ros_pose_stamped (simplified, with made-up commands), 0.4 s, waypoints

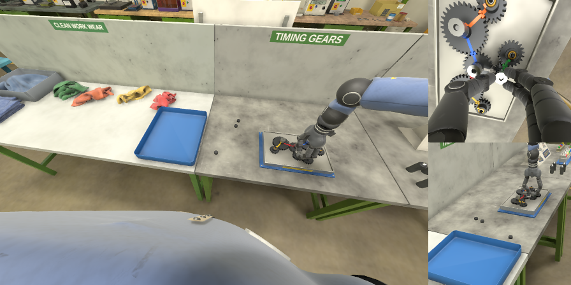R 659 -261 77, 0 0 -100, -92 -40 0, 14, tips 0 -19 176, 15 18 177, -15 18 178. Base. Camera 125 20 717, 55 21 -81, 35 -93 -1
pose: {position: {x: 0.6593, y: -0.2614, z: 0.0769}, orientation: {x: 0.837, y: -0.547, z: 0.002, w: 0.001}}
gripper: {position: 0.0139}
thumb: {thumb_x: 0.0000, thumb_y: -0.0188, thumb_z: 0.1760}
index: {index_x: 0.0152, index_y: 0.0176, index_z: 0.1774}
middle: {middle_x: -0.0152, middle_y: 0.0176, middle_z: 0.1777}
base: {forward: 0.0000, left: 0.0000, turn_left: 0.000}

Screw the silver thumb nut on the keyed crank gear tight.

pose: {position: {x: 0.6597, y: -0.2637, z: 0.0773}, orientation: {x: 0.572, y: -0.820, z: 0.000, w: 0.001}}
gripper: {position: 0.0000}
thumb: {thumb_x: 0.0000, thumb_y: 0.0104, thumb_z: 0.1606}
index: {index_x: 0.0152, index_y: -0.0058, index_z: 0.1676}
middle: {middle_x: -0.0152, middle_y: -0.0061, middle_z: 0.1669}
